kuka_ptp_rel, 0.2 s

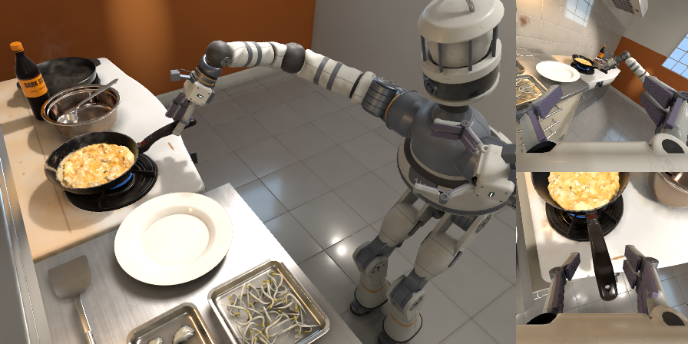R joints 138 64 86 75 79 75 28, 581 -483 95, 57 -16 -80, -28 -96 -1, 73. L joints 167 90 83 144 123 28 30, 315 110 270, 50 -86 -7, -78 -48 41, 120. Torso joints 354. Camera 872 426 737, -39 -63 -67, -85 53 0

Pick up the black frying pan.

R: PTP_REL {A1 -3.24, A2 -3.00, A3 -1.18, A4 -6.12, A5 2.55, A6 -1.59, A7 -2.69}
L: PTP_REL {A1 0.03, A2 -0.01, A3 0.02, A4 0.03, A5 -0.05, A6 0.00, A7 0.08}
